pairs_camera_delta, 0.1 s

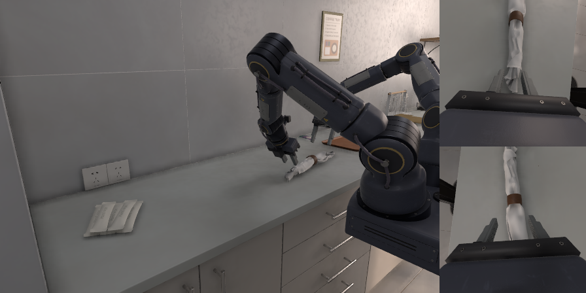R 448 -24 1272, -31 94 -11, -73 -16 67, 66. L 272 54 1112, 45 62 64, 72 17 -67, 36. Base. Camera 430, -3 -96 -27

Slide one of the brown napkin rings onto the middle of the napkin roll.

R: position x=+47 y=-34 z=+31 rotation rx=-0.5 ry=+0.0 rz=+0.2 | L: position x=-9 y=-27 z=-17 rotation rx=+0.0 ry=+0.1 rz=-0.1 | base forward=+0 left=+0 turn_left=+0.0
